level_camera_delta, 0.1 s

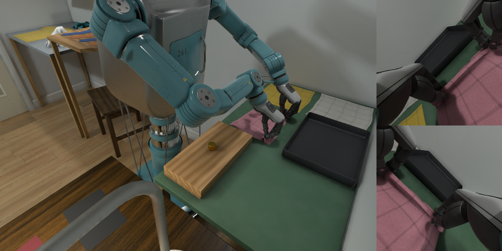R 302 531 649, 1 100 -1, 79 -2 -61, 0, tips 15 39 125, 20 51 126, 4 47 125. L 408 532 775, 1 100 -1, -72 2 69, 0, tips 13 -38 126, 17 -51 126, 4 -49 126. Base. Camera 552, 0 60 80, 100 1 0

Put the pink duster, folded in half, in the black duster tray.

R500503500t502523491i499483493m500495497 L501502500t505474490i503517493m501508496 B500500500
